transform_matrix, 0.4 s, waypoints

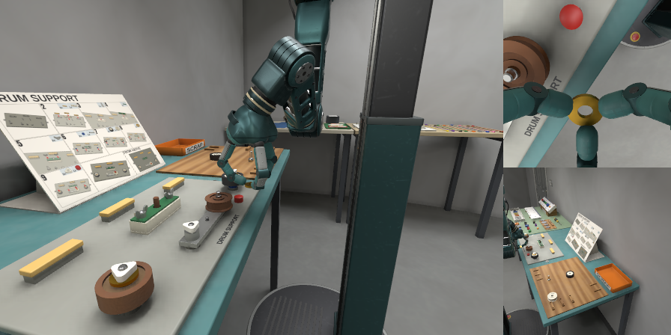R 148 286 62, -1 0 -100, -99 -12 1, 24, tips 0 -22 137, 17 10 137, -17 10 137. Base. Camera -10 719 234, 33 -90 -28, -94 -34 -1
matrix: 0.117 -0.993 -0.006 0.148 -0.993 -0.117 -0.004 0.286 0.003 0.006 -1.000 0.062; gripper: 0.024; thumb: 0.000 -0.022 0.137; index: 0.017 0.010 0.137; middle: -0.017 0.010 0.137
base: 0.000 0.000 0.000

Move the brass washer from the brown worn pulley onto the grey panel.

matrix: 0.118 -0.993 -0.004 0.147 -0.993 -0.117 -0.004 0.286 0.003 0.005 -1.000 0.062; gripper: 0.009; thumb: 0.000 -0.014 0.132; index: 0.008 0.005 0.131; middle: -0.009 0.005 0.131
base: 0.100 0.000 0.003
